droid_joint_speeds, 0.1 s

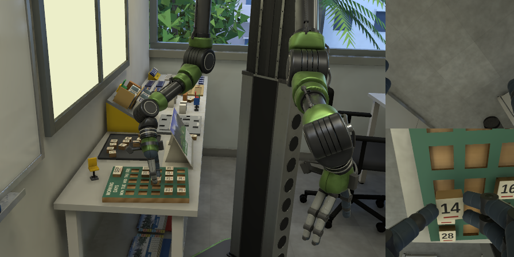R joints -11 -4 76 41 -51 121, 417 -83 79, -11 8 -99, -61 -79 0, 25, tips 0 -21 145, 12 22 147, -12 21 147. L joints 41 32 53 -28 -115 -46, 442 594 234, 0 0 -100, -100 0 0, 126, tips 0 75 145, 12 -74 147, -12 -74 147. Torso joints 840. Base. Camera 1198 957 720, -64 -69 -33, -74 67 3

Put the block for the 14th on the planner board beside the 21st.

[0.00, 0.06, -0.19, 0.08, 0.10, -0.11, 0.92, 0.000, 0.000, 0.000, 0.000, 0.000, 0.000, 0.000, 0.000, 0.000, 0.00, 0.00, 0.01, 0.00, 0.00, 0.00, 0.00, 0.000, 0.000, 0.000, 0.000, 0.000, 0.000, 0.000, 0.000, 0.000, 0.000, 0.000, 0.000, 0.00]
